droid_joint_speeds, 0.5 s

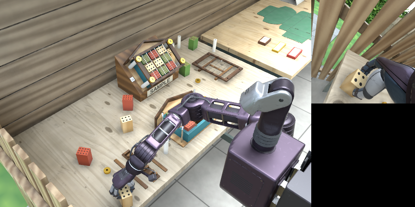R joints 79 -5 -99 89 58 -50 36, 390 249 71, 0 0 -100, 35 94 0, 38, tips 13 10 105, 20 60 105, 5 62 105, -8 34 55, -18 33 50. Torso joints 664. Base. Camera -123 595 1076, 52 -52 -67, -71 -70 0

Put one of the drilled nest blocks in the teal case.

[0.24, 0.13, 0.32, 0.34, 0.05, -0.49, 0.41, 0.76, 0.003, 0.042, -0.008, -0.002, -0.014, -0.005, 0.000, -0.022, -0.006, 0.000, 0.000, -0.007, 0.003, 0.000, -0.007, 0.004, 0.000, 0.000, 0.000]
